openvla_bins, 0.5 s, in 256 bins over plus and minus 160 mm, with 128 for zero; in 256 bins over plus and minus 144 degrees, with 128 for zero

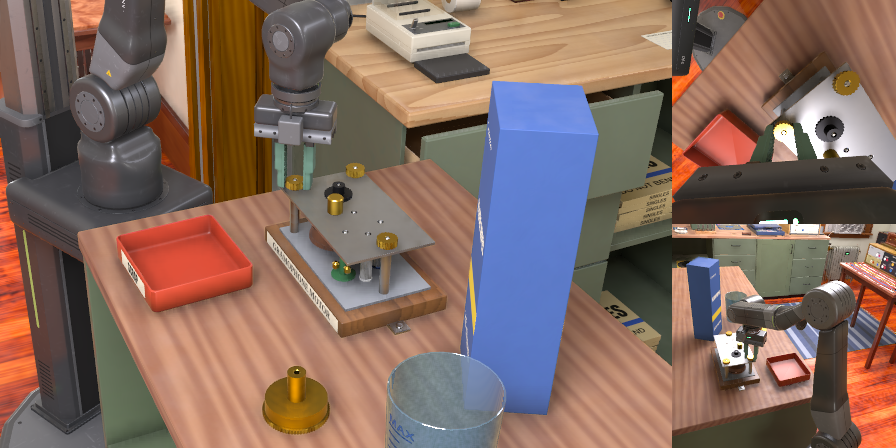R -60 -66 1497, -3 85 52, 98 12 -13, 27. Base. Camera 850, 3 -85 -52

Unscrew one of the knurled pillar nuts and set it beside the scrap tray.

128 128 128 130 79 98 1 128 128 128
